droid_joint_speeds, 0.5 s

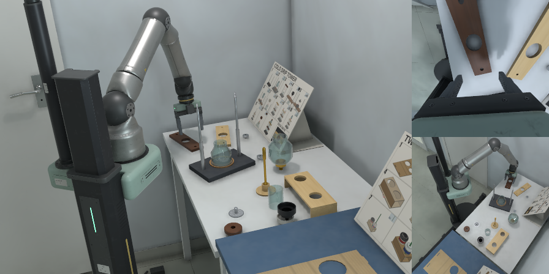R joints 2 51 7 99 -18 41 -27, 545 1 85, -13 -13 -98, 71 -71 0, 84. Torso joints 550. Base. Camera -1237 -926 954, 82 40 -41, 40 -91 -9

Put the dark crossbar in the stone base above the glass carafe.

[-0.17, 0.31, 0.03, -0.40, -0.09, 0.14, -0.08, 0.23, 0.000, 0.000, 0.000, 0.000]
